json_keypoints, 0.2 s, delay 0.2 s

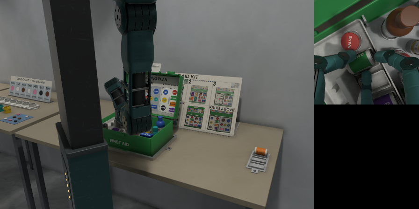R 178 387 895, 29 12 -95, -35 -91 -23, 37, tips 0 -29 152, 20 12 153, -24 14 154. Base. Camera -227 -761 1391, 41 85 -33, 90 -44 -3
{"arm": {"points": [142.6, 371.6, 1008.5, 187.9, 412.2, 901.2, 167.8, 360.8, 888.2], "thumb": [0.0, -28.8, 152.5], "index": [20.4, 11.8, 152.9], "middle": [-23.9, 13.8, 154.2]}, "base": [0.0, 0.0, 0.000]}

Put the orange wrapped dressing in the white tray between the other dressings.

{"arm": {"points": [159.1, 362.9, 1055.9, 208.0, 402.6, 948.6, 181.8, 344.3, 935.0], "thumb": [0.0, -30.6, 152.4], "index": [26.7, 15.4, 152.8], "middle": [-26.8, 15.9, 152.1]}}
